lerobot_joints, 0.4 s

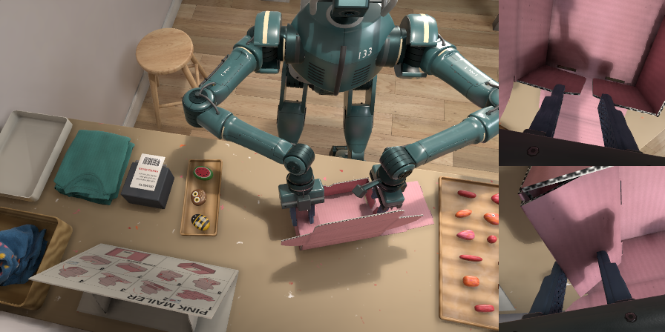R joints 100 31 -94 97 -102 75 -125, 547 -82 82, 42 10 -90, -24 97 0, 35. L joints 108 32 -101 96 -80 86 -13, 485 123 85, 10 2 -100, -96 -25 -10, 40. Torso joints 244. Base. Camera 892 -121 1114, -43 -11 -90, -10 99 -7
{"right_j1.pos": 99.7, "right_j2.pos": 30.5, "right_j3.pos": -93.8, "right_j4.pos": 97.2, "right_j5.pos": -102.4, "right_j6.pos": 74.9, "right_j7.pos": -124.6, "right_grip.pos": 32, "left_j1.pos": 108.2, "left_j2.pos": 31.9, "left_j3.pos": -101.2, "left_j4.pos": 96.2, "left_j5.pos": -80.1, "left_j6.pos": 85.5, "left_j7.pos": -12.6, "left_grip.pos": 36, "t1.pos": 244.1, "forward.pos": 0.0, "left.pos": 0.0, "turn_left.pos": 0.0}

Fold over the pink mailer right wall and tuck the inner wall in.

{"right_j1.pos": 97.4, "right_j2.pos": 31.6, "right_j3.pos": -95.3, "right_j4.pos": 97.0, "right_j5.pos": -104.1, "right_j6.pos": 72.7, "right_j7.pos": -125.5, "right_grip.pos": 10, "left_j1.pos": 106.7, "left_j2.pos": 31.5, "left_j3.pos": -102.0, "left_j4.pos": 95.6, "left_j5.pos": -80.0, "left_j6.pos": 85.0, "left_j7.pos": -13.3, "left_grip.pos": 38, "t1.pos": 242.4, "forward.pos": -0.1, "left.pos": 0.1, "turn_left.pos": 0.0}
